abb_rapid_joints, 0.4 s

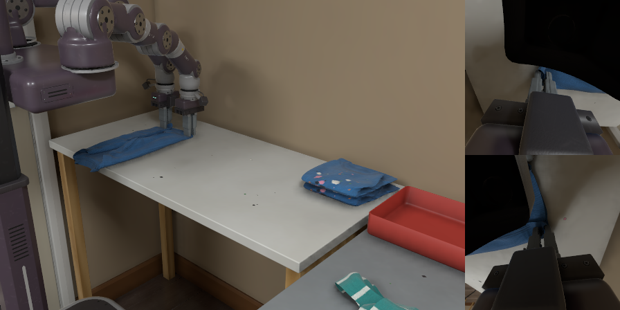R joints -23 101 0 26 1 55 -68, 551 26 16, -4 0 -100, 100 0 -4, 11. L joints -5 81 17 47 0 39 -85, 544 148 16, -6 0 -100, -100 0 6, 9. Torso joints 846. Base. Camera -561 -1235 624, 67 64 -38, 69 -73 0
T_ROB_R: MoveAbsJ [-23.2,100.8,0.0,26.3,1.4,55.0,-67.7], vmax, fine, tool0;
T_ROB_R: g_MoveTo 11.5;
T_ROB_L: MoveAbsJ [-4.8,80.8,16.5,47.1,0.1,38.7,-85.4], vmax, fine, tool0;
T_ROB_L: g_MoveTo 9.0;
Set_torso [846.3];
Set_base [0.0,0.0,0.0];

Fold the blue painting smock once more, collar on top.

T_ROB_R: MoveAbsJ [-23.6,97.5,3.1,29.5,0.8,52.0,-67.1], vmax, fine, tool0;
T_ROB_R: g_MoveTo 3.0;
T_ROB_L: MoveAbsJ [-4.9,79.8,17.4,48.3,0.2,37.5,-85.3], vmax, fine, tool0;
T_ROB_L: g_MoveTo 2.1;
